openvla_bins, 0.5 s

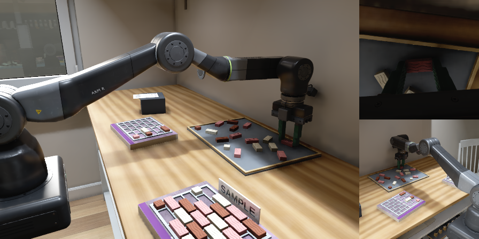R 350 65 850, 6 93 35, 56 26 -78, 40. Base. Camera 370, -2 -95 -32

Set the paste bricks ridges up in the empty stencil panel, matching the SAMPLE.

108 96 120 128 129 129 71 128 128 128
